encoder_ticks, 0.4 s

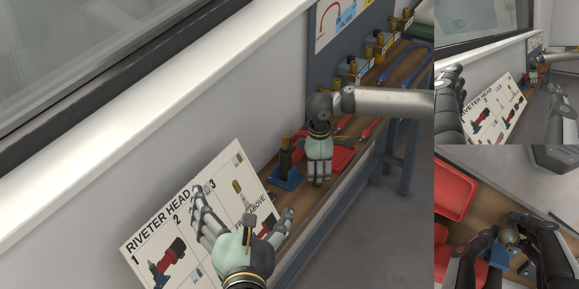R joints 11 6 4 73 -37 -82 -83, 508 -262 42, 1 0 -100, -41 91 0, 23, tips 0 -19 145, 23 10 145, 0 22 148, -23 11 144. L joints -19 57 29 104 -60 47 116, 465 334 484, 41 -91 -7, -90 -39 -21, 126, tips 0 76 145, 23 -74 147, 0 -74 147, -23 -74 147. Torso joints 925. Base. Camera 190 906 1127, 37 -69 -62, -91 -42 -8
2168,2113,2099,2880,1625,1115,1106,23,0,-19,145,23,10,145,0,22,148,-23,11,144,1831,2695,2376,3236,1370,2588,3368,126,0,76,145,23,-74,147,0,-74,147,-23,-74,147,925,0,0,2048

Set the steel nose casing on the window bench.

2169,2115,2095,2875,1627,1121,1106,25,0,-20,145,23,11,145,0,23,148,-23,12,144,1831,2695,2376,3236,1370,2588,3368,126,0,76,145,23,-74,147,0,-74,147,-23,-74,147,925,0,0,2048
